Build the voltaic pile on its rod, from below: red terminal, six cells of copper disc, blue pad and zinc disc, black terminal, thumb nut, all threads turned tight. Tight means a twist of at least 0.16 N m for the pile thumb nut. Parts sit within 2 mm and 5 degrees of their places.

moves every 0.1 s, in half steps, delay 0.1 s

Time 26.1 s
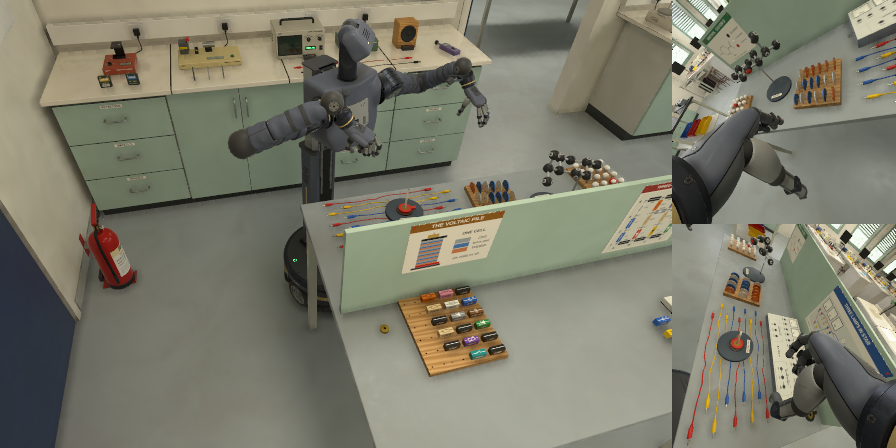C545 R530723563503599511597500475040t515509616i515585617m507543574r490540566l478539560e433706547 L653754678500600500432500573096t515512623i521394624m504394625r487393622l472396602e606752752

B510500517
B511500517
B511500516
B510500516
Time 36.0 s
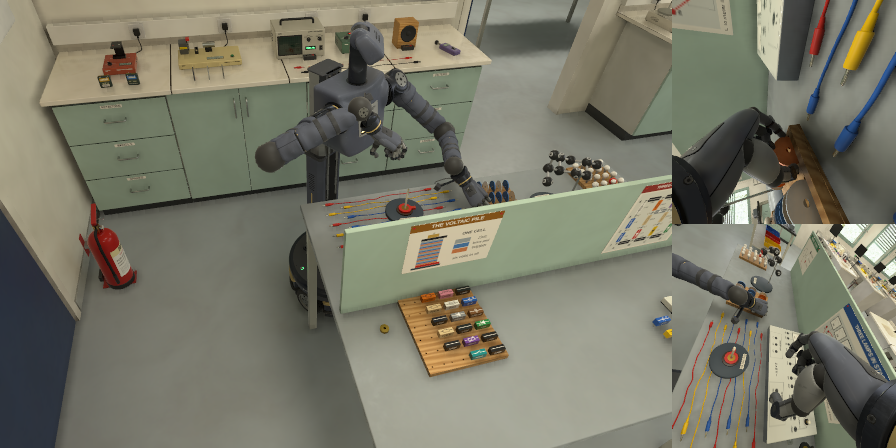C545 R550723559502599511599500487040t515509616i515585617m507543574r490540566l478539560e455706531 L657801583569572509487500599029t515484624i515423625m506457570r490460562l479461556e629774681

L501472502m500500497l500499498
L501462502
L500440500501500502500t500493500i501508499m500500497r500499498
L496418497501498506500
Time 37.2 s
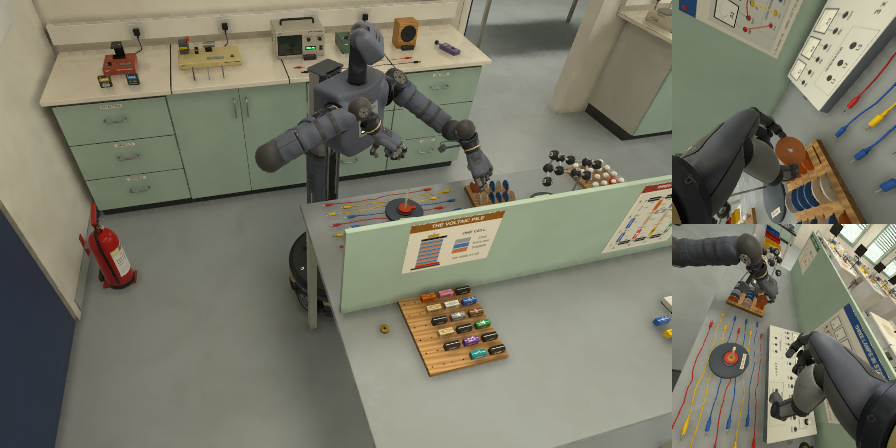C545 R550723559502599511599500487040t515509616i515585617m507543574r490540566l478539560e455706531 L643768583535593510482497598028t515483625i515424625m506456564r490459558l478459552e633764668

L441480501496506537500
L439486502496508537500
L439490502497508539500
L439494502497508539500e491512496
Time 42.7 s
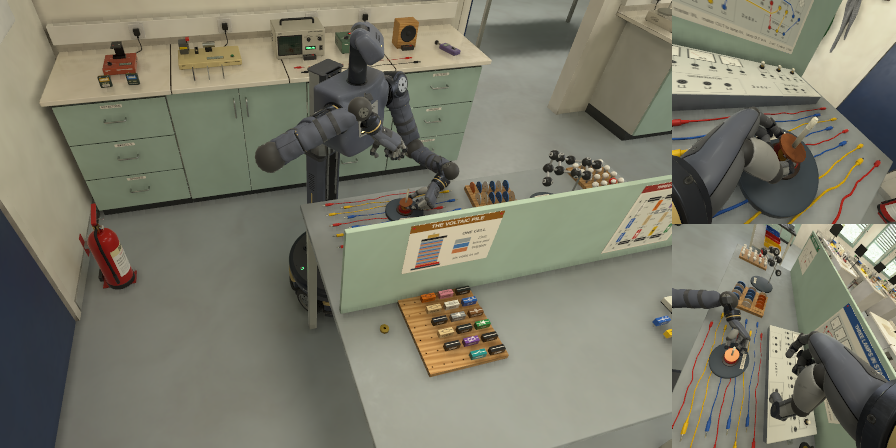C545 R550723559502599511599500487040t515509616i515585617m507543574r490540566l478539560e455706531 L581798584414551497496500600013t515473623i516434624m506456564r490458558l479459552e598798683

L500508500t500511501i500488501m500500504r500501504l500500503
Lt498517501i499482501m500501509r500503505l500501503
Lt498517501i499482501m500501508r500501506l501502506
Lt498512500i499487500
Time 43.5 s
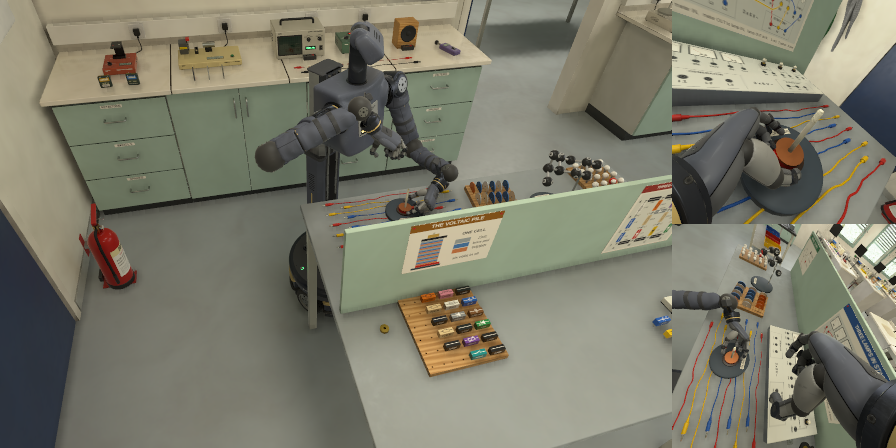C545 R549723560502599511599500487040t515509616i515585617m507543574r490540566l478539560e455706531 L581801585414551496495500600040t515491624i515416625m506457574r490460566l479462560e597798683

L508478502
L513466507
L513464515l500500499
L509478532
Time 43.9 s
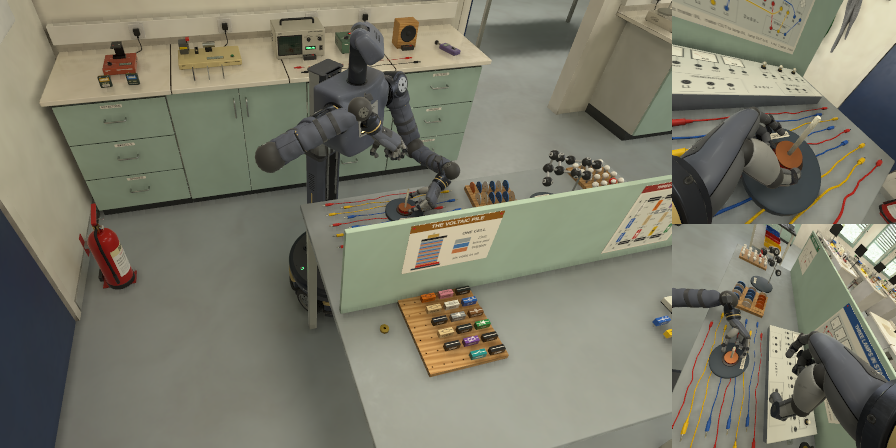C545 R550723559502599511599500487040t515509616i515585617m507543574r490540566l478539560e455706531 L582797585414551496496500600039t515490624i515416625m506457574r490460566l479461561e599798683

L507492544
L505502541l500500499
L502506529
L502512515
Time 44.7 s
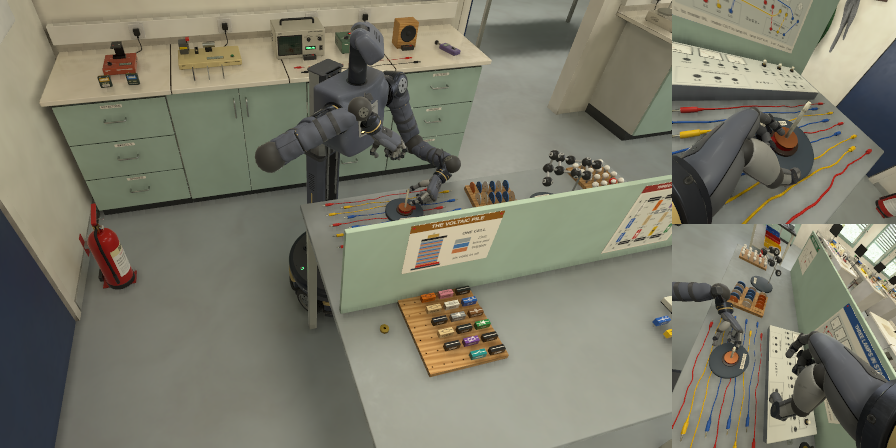C545 R550723559502599511599500487040t515509616i515585617m507543574r490540566l478539560e455706531 L584797595414551496496500600039t515490624i515416625m506457574r490460566l479461560e599798692

L500508500
hold
hold
hold
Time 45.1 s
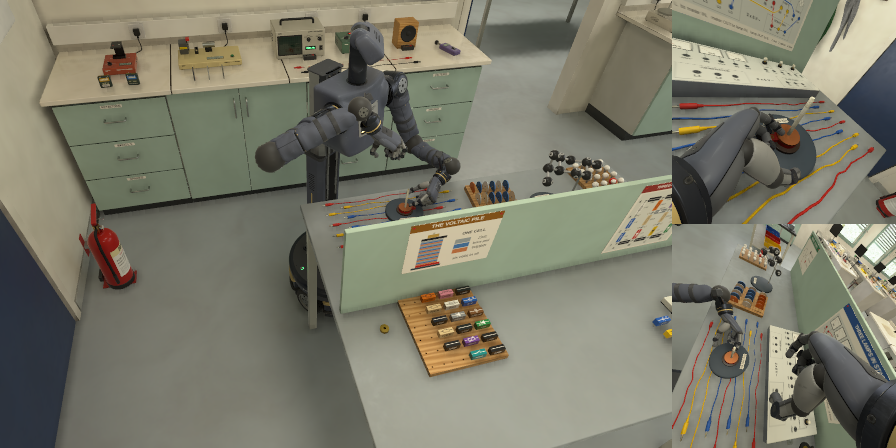C545 R550723559502599511599500487040t515509616i515585617m507543574r490540566l478539560e455706531 L584799595414551496496500600039t515490624i515416625m506457574r490460566l479461560e599798692

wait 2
L497484495501500497500
L493466488501500493500e508496482
L487438477500500484500e519490464
L482414469501500477500
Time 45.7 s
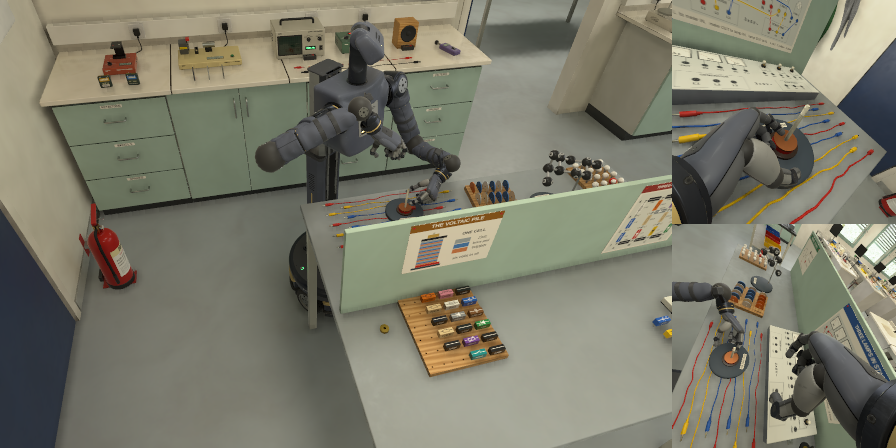C545 R550723560502599511599500487040t515509616i515585617m507543574r490540566l478539560e455706531 L583794593416554497496500600039t515490624i515416625m506457574r490460566l479461560e600797690

L482400464501500474500
L485400465501500474500
L499414478502506471500
L518434492505510468500
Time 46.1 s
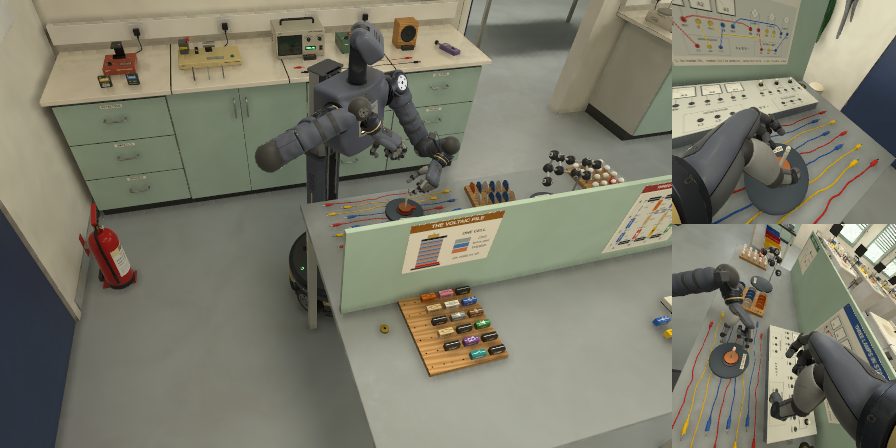C545 R550723559502599511599500487040t515509616i515585617m507543574r490540566l478539560e455706531 L581774586428569498496500600039t515490624i515416625m506457574r490460566l479461560e609791677

L541454504503508464500
L559466511503504464500
L569474516502502462500
L573480516502500462500
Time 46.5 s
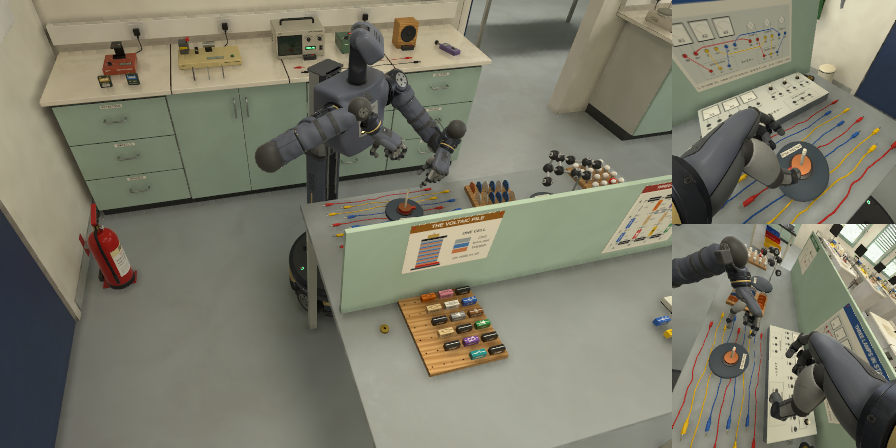C545 R550723559502599511599500487040t515509616i515585617m507543574r490540566l478539560e455706531 L591765587449586503501497600039t515490624i515416625m506457574r490460566l479461560e621780668

L576486517502496462500
L579490518502494462500e532466516
L581494518503494464500
L582496516503492464500
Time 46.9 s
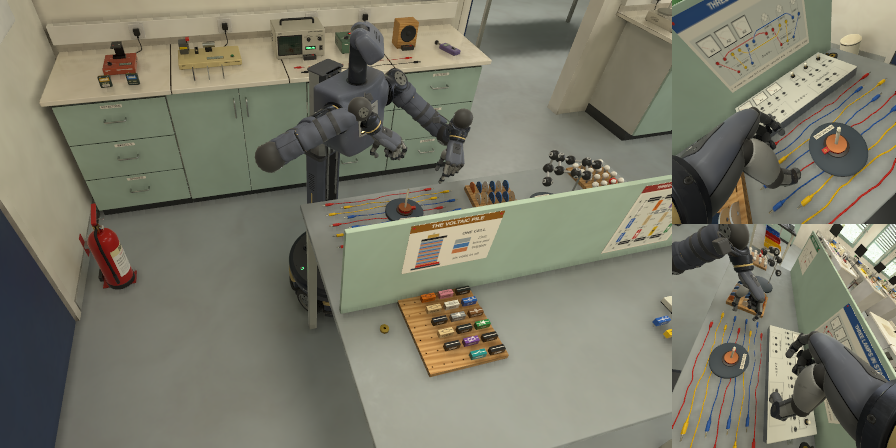C545 R550723559502599511599500487040t515509616i515585617m507543574r490540566l478539560e455706531 L609763590474597503497497600039t515490624i515416625m506457574r490460566l479461560e629771671

L582500516503492464500
L581502518504492463500
L581506518504490463500
L581510517504492463500
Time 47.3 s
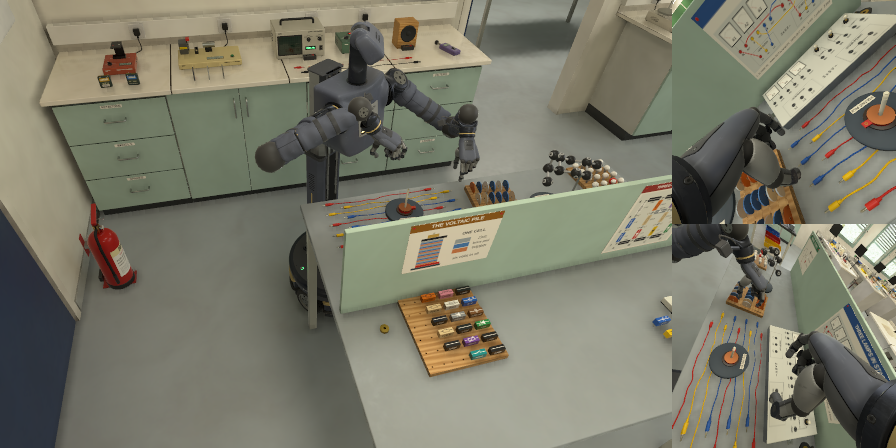C545 R550723559502599511599500487040t515509616i515585617m507543574r490540566l478539560e455706531 L627763594500600505490495599039t515490624i515416625m506457574r490460566l479461560e635764676

L581514517503492461500
L580518515503492461500
L578524516504494463500
L575528515504496463500
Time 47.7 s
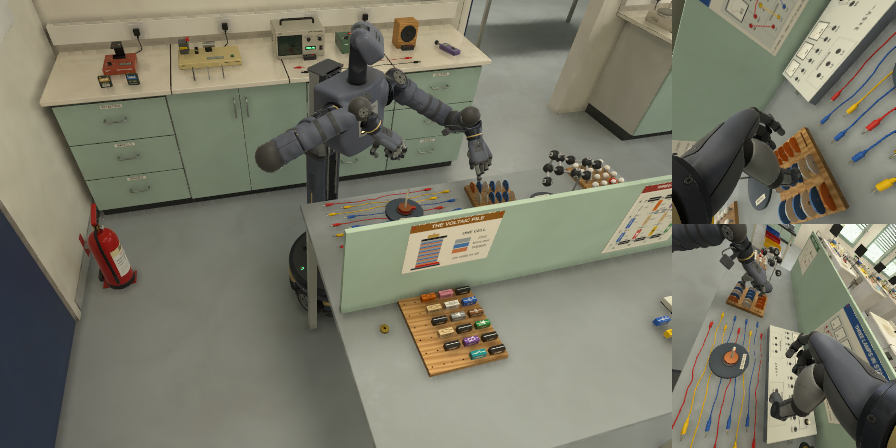C545 R550723559502599511599500487040t515509616i515585617m507543574r490540566l478539560e455706531 L646766598527596508483496598039t515490624i515416625m506457574r490460566l479461560e638761683

L572534514504498463500
L568542515504502463500
L563554515504504463500
L555564513503506464500
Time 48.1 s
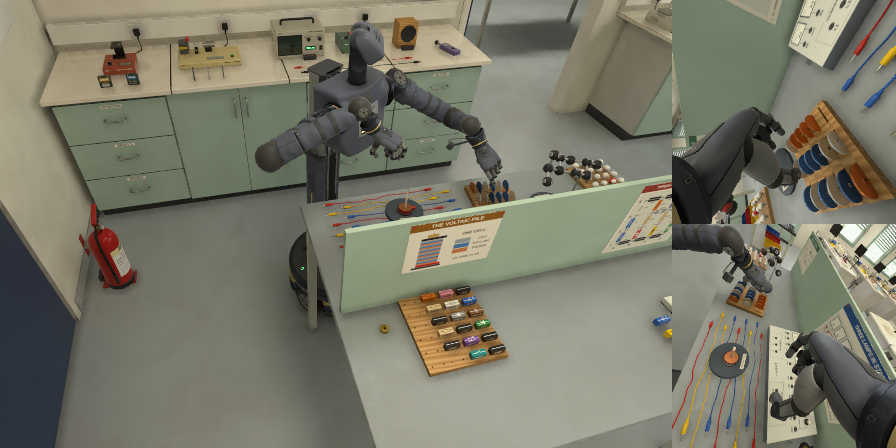C545 R550723559502599511599500487040t515509616i515585617m507543574r490540566l478539560e455706531 L662774601552585512482497598039t515490624i515416625m506457574r490460566l479461560e638761691

L537572509501508469500
L522576506500510475500
L509562504
L503542501500502496500
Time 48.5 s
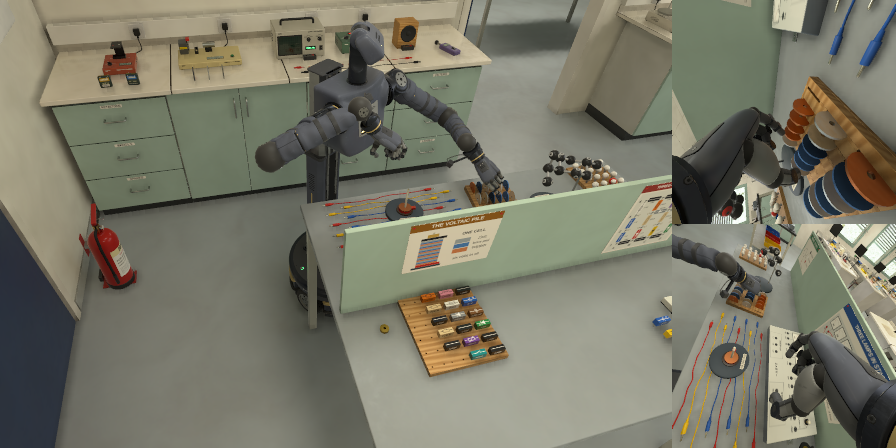C545 R550723559502599511599500487040t515509616i515585617m507543574r490540566l478539560e455706531 L670789603568572509487499599039t515490624i515416625m506457574r490460566l479461560e634766699

L500520500
L500508500
hold
hold
hold
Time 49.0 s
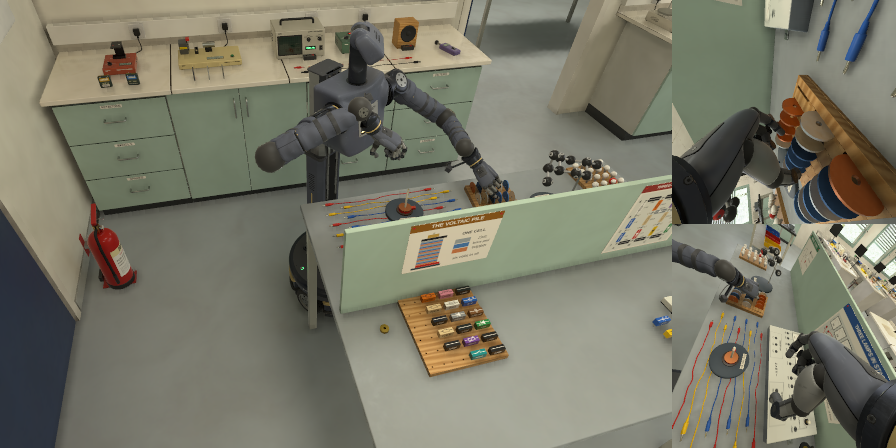C545 R550723559502599511599500487040t515509616i515585617m507543574r490540566l478539560e455706531 L670793603569572509487500599039t515490624i515416625m506457574r490460566l479461560e632768701

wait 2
L500508500
L500518500
L497528499
L498532501
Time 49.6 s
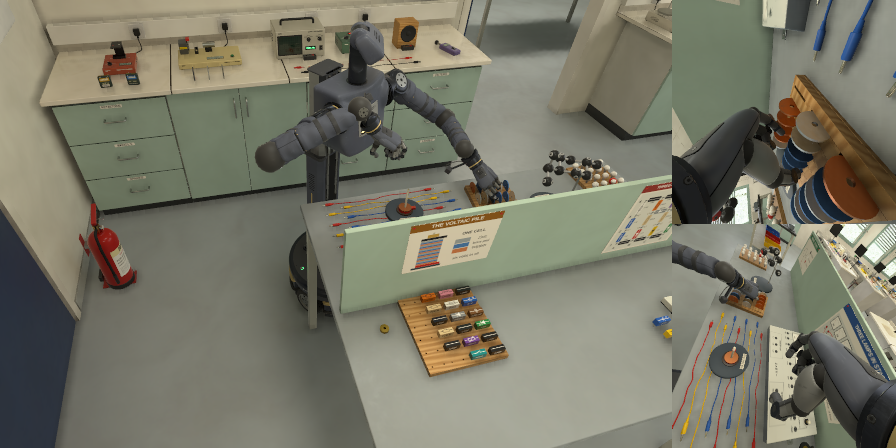C545 R550723559502599511599500487040t515509616i515585617m507543574r490540566l478539560e455706531 L670795603569572509487500599039t515490624i515416625m506457574r490460566l479461560e632769701

L500530500
L500522500t500496500i500505500
L498516501
L500510500t500496500i500505500
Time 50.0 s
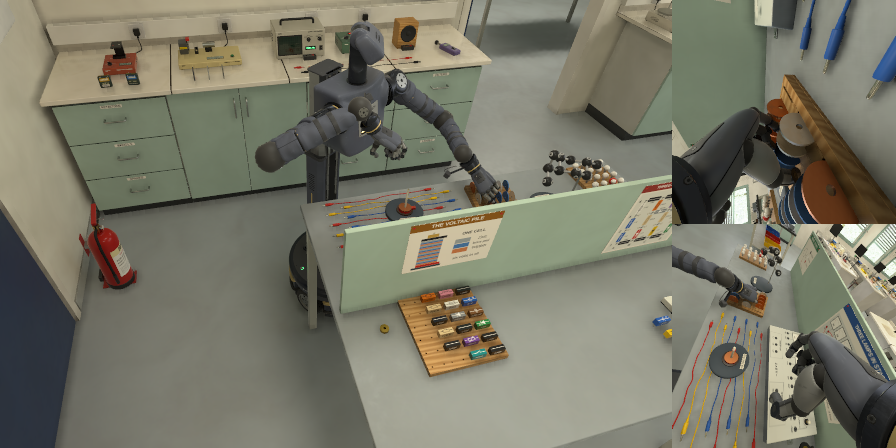C545 R550723559502599511599500487040t515509616i515585617m507543574r490540566l478539560e455706531 L670801603569572509487500599036t515488624i515419625m506457574r490460566l479461560e630771701

Lt500496500i500505500
L500500500i500505500
Lt500496500i500505500
Lt500498500i500503500r500500499
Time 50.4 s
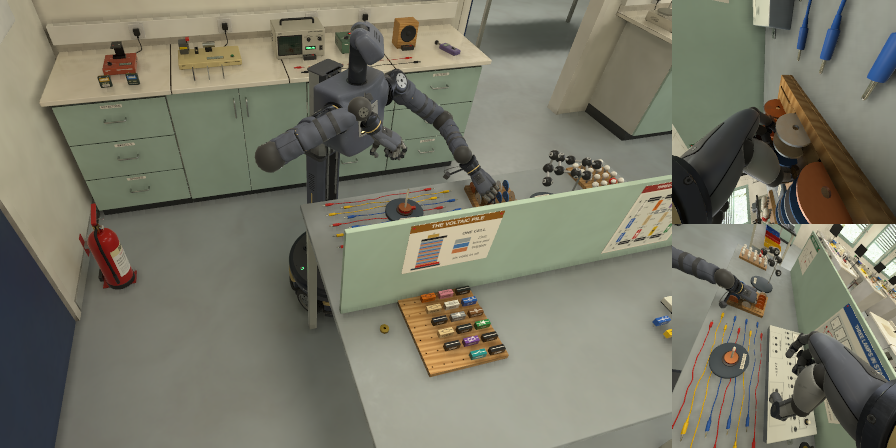C545 R550723559502599511599500487040t515509616i515585617m507543574r490540566l478539560e455706531 L670802603569572509487500599031t515486624i515423625m506457574r490460566l479461560e630772701

Lt501493499i501506499m500500497r500500497l501499498
Ll501500497
L500498500t501492499i501508499m500500497r500500497
L500492500m500500497r500500497l500500497
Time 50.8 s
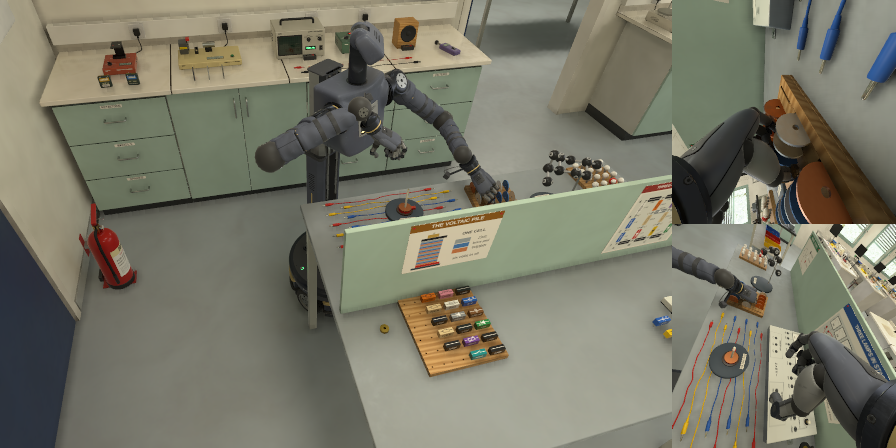C545 R550723559502599511599500487040t515509616i515585617m507543574r490540566l478539560e455706531 L670802603569572509487500599029t515484624i515423625m506457572r490460564l479461558e630772701

L500484500m500500497r500500497
L500474500m500500497r500500497l500500498
L500464500m500500497r500500497l500499498
L499440498
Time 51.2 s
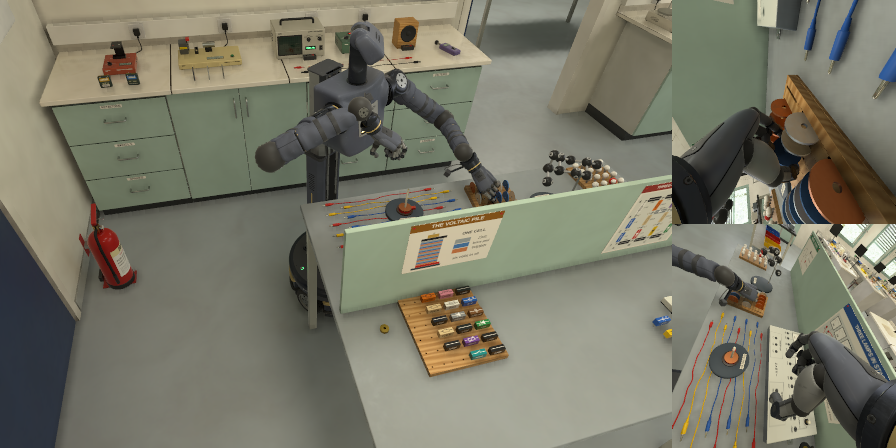C545 R550723559502599511599500487040t515509616i515585617m507543574r490540566l478539560e455706531 L670798603569572509487500599029t515484624i515424625m506457568r490460560l479461555e631771701

L495418498500498504500m500500497r500499498l500499498
L482406496498494517500
L466410492499490531500
L449424487498490538500m500499499r499499499l500499499e521472452
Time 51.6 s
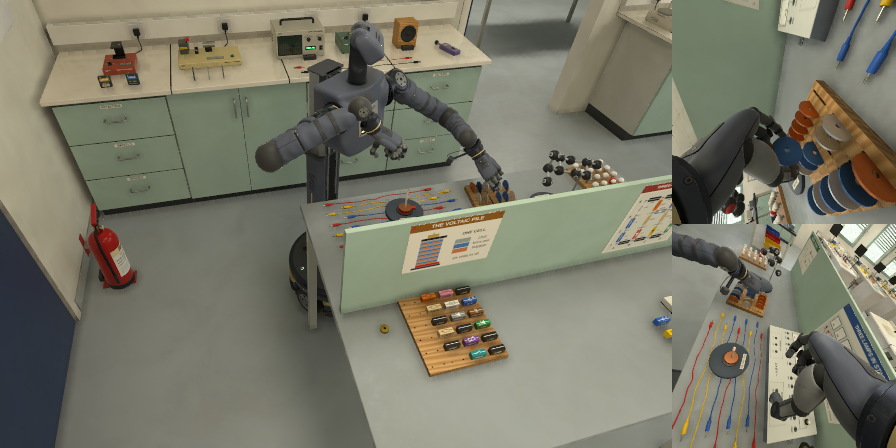C545 R550723560502599511599500487040t515509616i515585617m507543574r490540566l478539560e455706531 L667781602563577510484500599029t515484624i515424625m506457565r490459558l479460553e635766698

L438438487497494539500
L430452486497498539500
L425462485497500539500
L422468484495504540500
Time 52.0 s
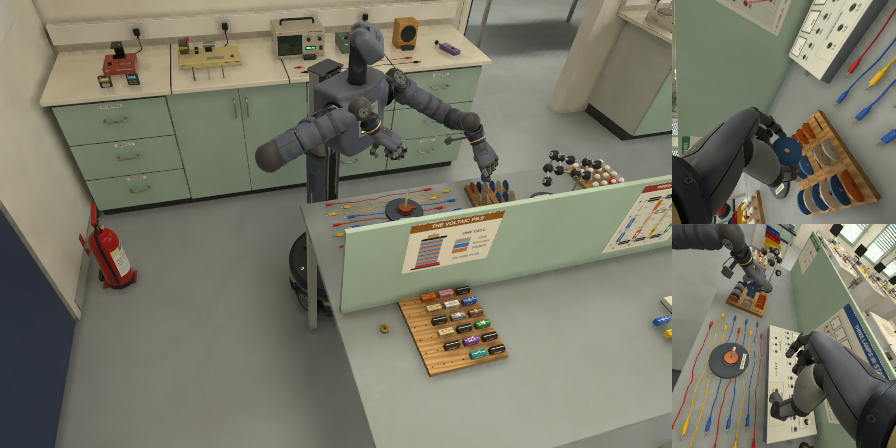C545 R550723559502599511599500487040t515509616i515585617m507543574r490540566l478539560e455706531 L653769599538592510482497598029t515484624i515424625m506456564r490458557l478459552e638761689

L419474483495506540500
L419480483497506539500
L417484483496508537500
L415488484496508537500
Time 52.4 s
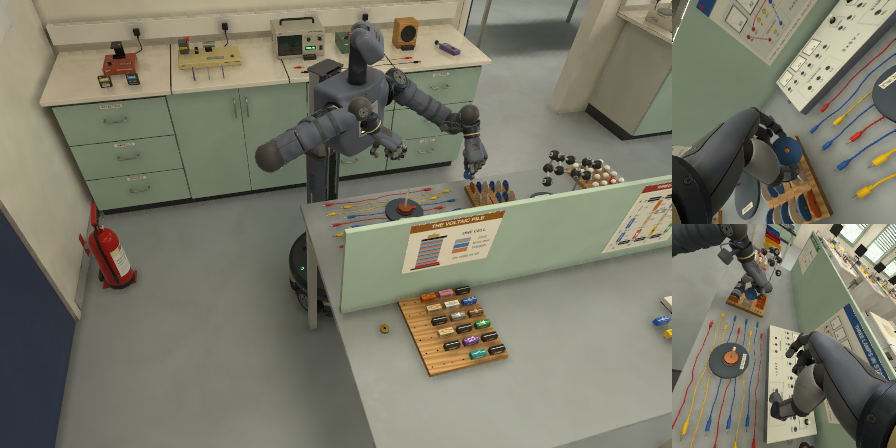C545 R550723559502599511599500487040t515509616i515585617m507543574r490540566l478539560e455706531 L635764595511599506487496599029t515484624i515424625m506456564r490458557l478459552e637762680

L415494484497508539500
L417498483497508539500
L416500481497510539500
L414504482497508540500
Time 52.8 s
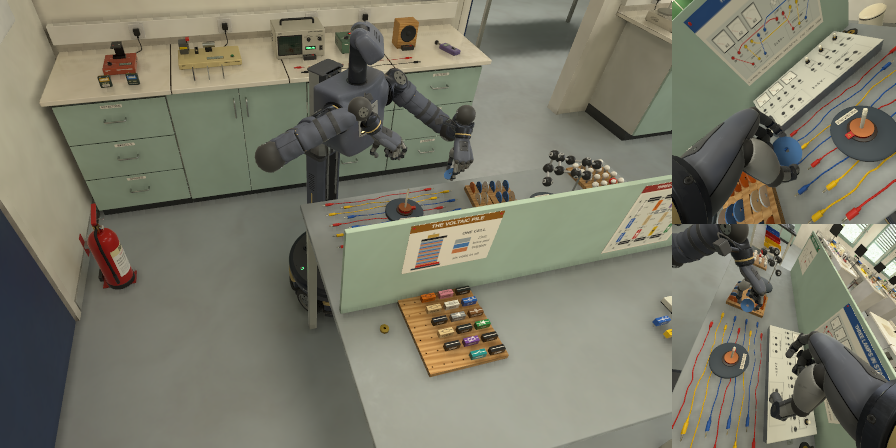C545 R550723559502599511599500487040t515509616i515585617m507543574r490540566l478539560e455706531 L615763592484599503494496600029t515484624i515424625m506456564r490458557l478459552e633767673

L417508483497508540500
L419512483498506538500
L422514484498504538500
L425520485497500540500
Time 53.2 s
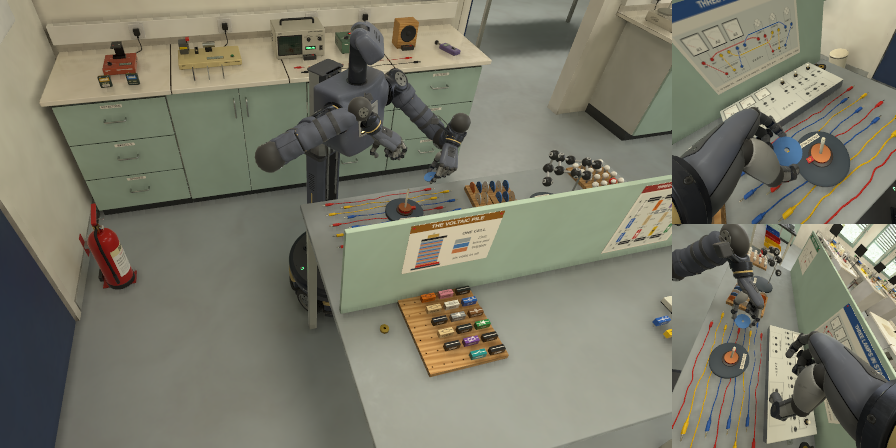C545 R550723559502599511599500487040t515509616i515585617m507543574r490540566l478539560e455706531 L596764588457590503501497600029t515484624i515424625m506456564r490458557l478459552e626774668

L430526486497498540500
L441532489496494537500
L459536493495490532500
L479538500498492522500
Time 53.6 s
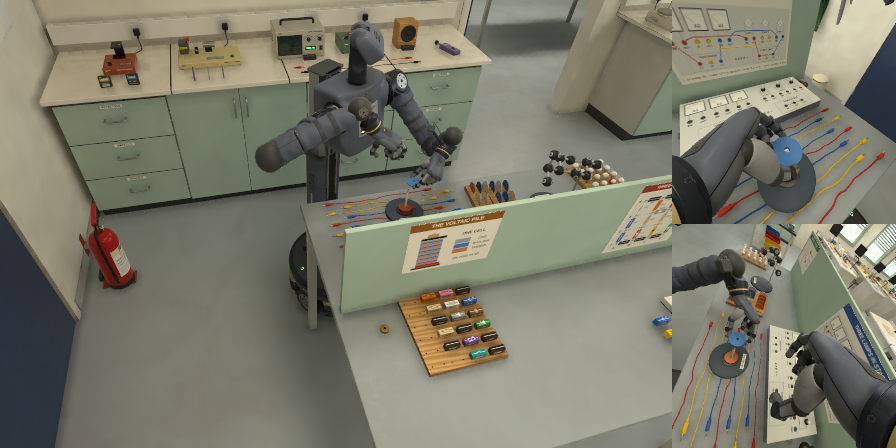C545 R550723559502599511599500487040t515509616i515585617m507543574r490540566l478539560e455706531 L582770585433575499498499600029t515484624i515424625m506456564r490458557l478459552e615785669

L496534505499496510500
L503520505
hold
L500500500
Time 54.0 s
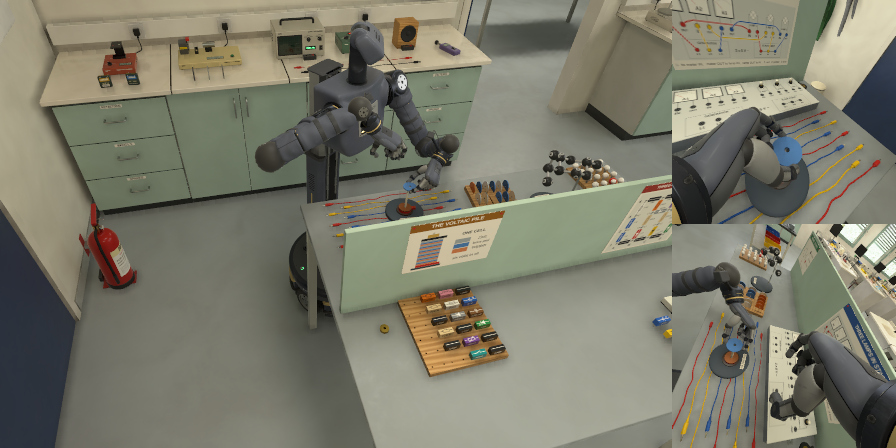C545 R550723560502599511599500487040t515509616i515585617m507543574r490540566l478539560e455706531 L580775585428569497496500600029t515484624i515424625m506456564r490458557l478459552e609791675

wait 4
L496504500
L493508499
L494510497
L495510496
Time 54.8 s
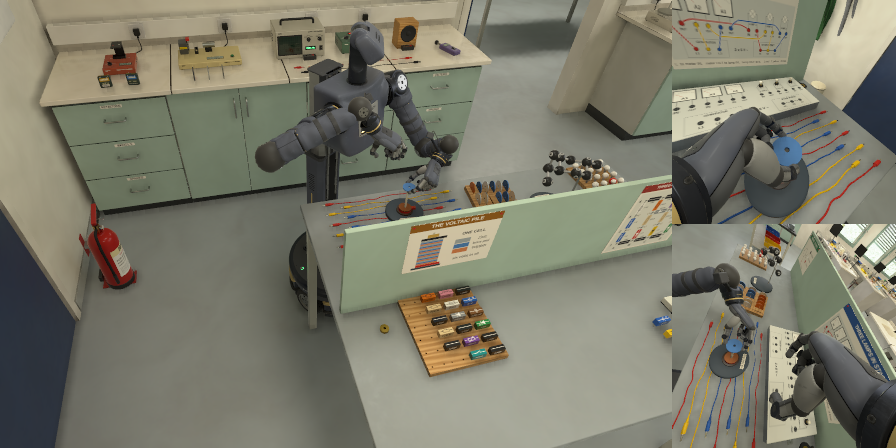C545 R550723559502599511599500487040t515509616i515585617m507543574r490540566l478539560e455706531 L579776585428570497496500600029t515484624i515424625m506456564r490458557l478459552e609791675

L499508498t499493499r500499500
hold
L503502501
hold
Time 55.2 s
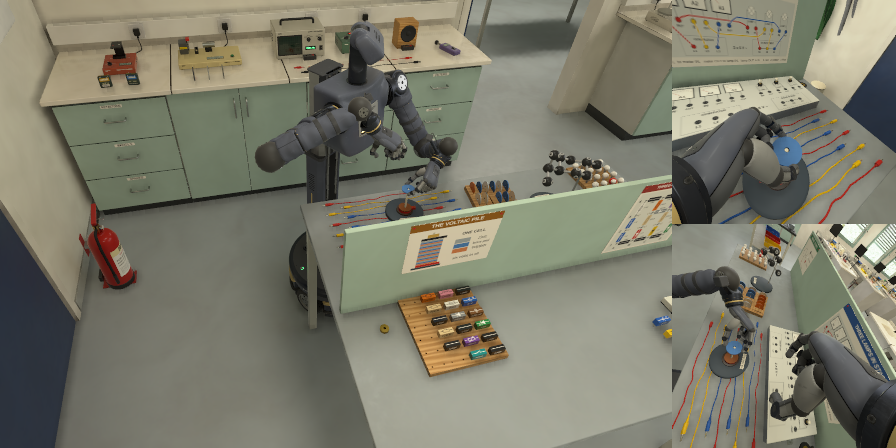C545 R550723559502599511599500487040t515509616i515585617m507543574r490540566l478539560e455706531 L579778585428569497496500600030t514484624i515424625m506456564r490458557l478459552e608791675

hold
hold
hold
L500512500
L498526501
